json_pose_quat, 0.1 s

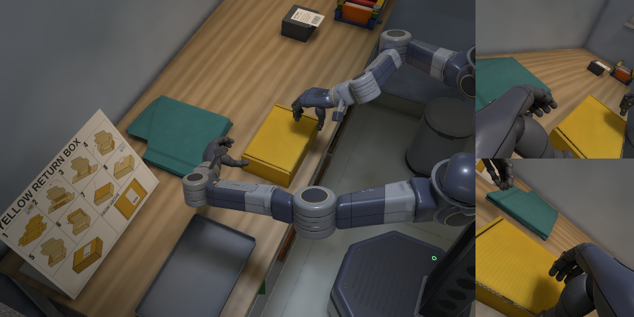R 502 -46 938, 16 -1 -99, 99 -2 16, 56, tips 15 -2 125, 21 69 125, 4 69 125, -12 70 122, -27 72 109. L 629 167 951, -46 -71 -53, -84 54 0, 70, tips 15 -4 124, 21 -89 125, 4 -89 125, -12 -90 122, -27 -90 109. Base. Camera 250 909 2008, 28 -54 -79, -90 -44 -1
{"right": {"position": [0.502, -0.046, 0.938], "rotation": [0.058, 0.713, 0.697, 0.053], "gripper": 0.056, "thumb": [0.015, -0.002, 0.125], "index": [0.021, 0.069, 0.125], "middle": [0.004, 0.069, 0.125], "ring": [-0.012, 0.070, 0.122], "little": [-0.027, 0.072, 0.109]}, "left": {"position": [0.629, 0.167, 0.951], "rotation": [0.423, 0.420, -0.769, 0.232], "gripper": 0.070, "thumb": [0.015, -0.004, 0.124], "index": [0.021, -0.089, 0.125], "middle": [0.004, -0.089, 0.125], "ring": [-0.012, -0.090, 0.122], "little": [-0.027, -0.090, 0.109]}, "base": [0.000, 0.000, 0.000]}

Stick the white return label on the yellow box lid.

{"right": {"position": [0.502, -0.044, 0.938], "gripper": 0.048, "thumb": [0.015, 0.007, 0.124], "index": [0.021, 0.069, 0.126]}, "left": {"position": [0.629, 0.168, 0.951], "little": [-0.028, -0.091, 0.109]}, "base": [0.000, -0.004, 0.000]}
